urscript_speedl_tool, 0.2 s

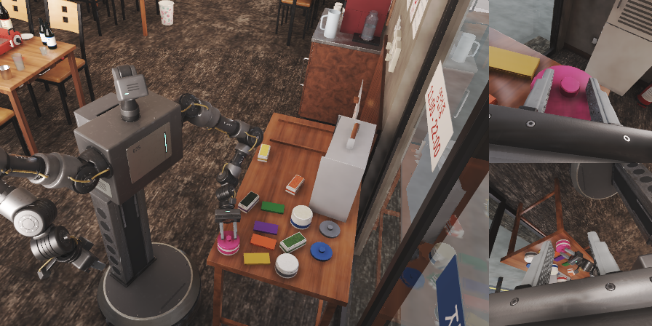R -379 1022 684, 25 90 37, -82 -1 57, 46. L 25 1346 1050, 10 31 -95, -99 -1 -11, 44. Base. Camera 1411, 4 66 75, 100 -7 0

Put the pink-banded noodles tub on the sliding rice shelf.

speedl(in_tool([0.000, 0.000, 0.000, 0.00, 0.00, 0.00]), a=5) # right
rq_move(148) # right
speedl(in_tool([-0.003, 0.000, 0.004, 0.00, 0.00, 0.00]), a=5) # left
rq_move(152) # left
set_base([0.000, 0.000, 0.00])
